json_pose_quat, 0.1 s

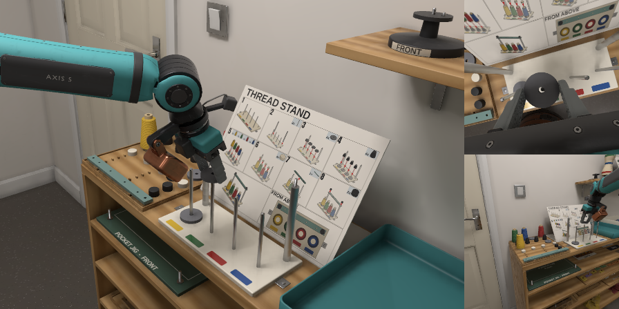R 493 -382 173, 36 -13 -93, -34 -94 0, 52. Camera -221 -841 648, 77 44 -46, 52 -86 4
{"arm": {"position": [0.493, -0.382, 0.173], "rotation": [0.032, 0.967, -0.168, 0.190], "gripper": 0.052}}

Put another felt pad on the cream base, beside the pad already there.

{"arm": {"position": [0.494, -0.382, 0.164], "rotation": [0.037, 0.966, -0.171, 0.189], "gripper": 0.048}}
